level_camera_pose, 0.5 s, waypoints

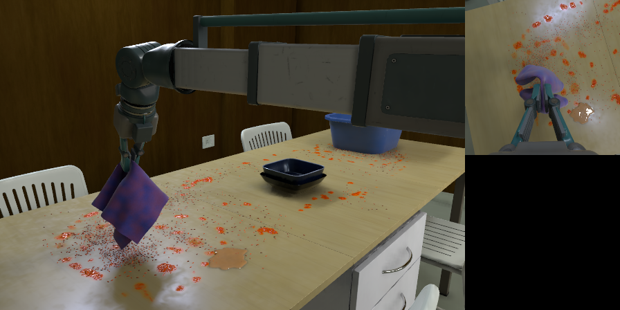R -214 220 768, -26 88 38, 83 0 56, 5. Base. Camera 437, 0 26 97, 100 0 0
R446555442474588538583500556005 B500500500

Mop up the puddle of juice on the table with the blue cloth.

R481558439479589540588500547000 B500499500
